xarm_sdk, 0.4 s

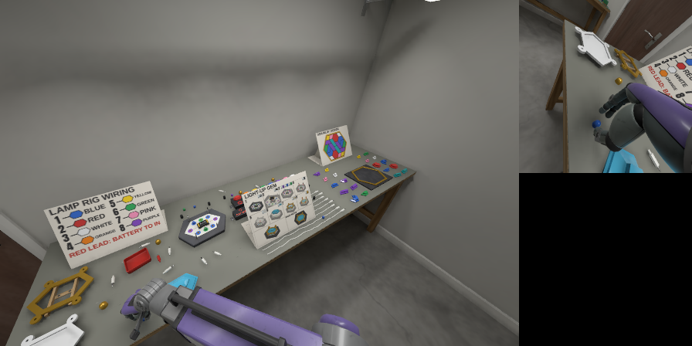R 352 537 897, 0 1 -100, 35 94 1, 27, tips 15 27 122, 24 68 123, 7 69 123, -8 31 78, -18 32 70. Base. Camera 41 154 1703, 80 -17 -57, -21 -98 0
arm.set_servo_cartesian([352.4, 537.0, 896.7, 179.7, -0.3, 159.6])
arm.set_gripper_position(244)
arm.move_thumb(15.3, 26.8, 121.7)
arm.move_index(23.5, 68.3, 123.3)
arm.move_middle(6.6, 68.7, 122.8)
arm.move_ring(-8.4, 31.3, 78.3)
arm.move_little(-17.9, 32.1, 70.0)
base.move(0.0, 0.0, 0.0)

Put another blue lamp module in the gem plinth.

arm.set_servo_cartesian([353.0, 536.8, 876.9, 179.6, -0.3, 159.6])
arm.set_gripper_position(245)
arm.move_thumb(15.4, 26.8, 121.7)
arm.move_index(23.8, 68.0, 122.4)
arm.move_middle(6.6, 68.8, 122.8)
arm.move_ring(-8.4, 31.2, 77.8)
arm.move_little(-17.7, 32.2, 70.8)
